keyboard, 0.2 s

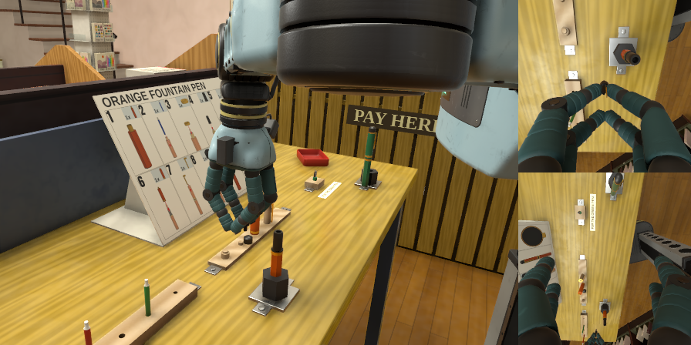R 213 67 902, 0 100 0, 91 0 -42, 112, tips 19 -66 131, 19 66 131, -19 66 131, -19 -66 131. L -17 251 509, -1 100 1, 87 1 -49, 2, tips 19 8 131, 19 -10 132, -19 -5 131, -19 7 131. Base. Camera 397, 1 34 94, 100 -4 0

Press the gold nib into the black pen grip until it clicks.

L> d23 w3 x2
